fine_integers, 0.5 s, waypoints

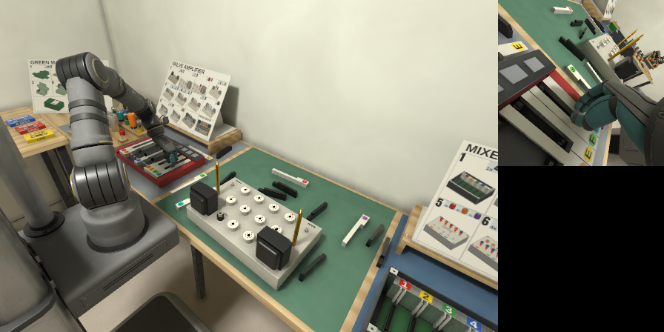R 367 210 58, 1 9 -100, 1 -100 -9, 10, tips 13 31 103, 17 52 104, 3 55 104. Base. Camera -87 -539 610, 65 51 -56, 64 -77 5
36676,20965,5835,-30518,-130,-104,981,1344,3098,10261,1741,5175,10390,320,5503,10446,0,0,0

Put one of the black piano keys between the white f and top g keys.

47056,4881,8135,-30755,583,-132,1907,1269,2331,10413,1724,5484,10501,319,5540,10494,-3,10,-2
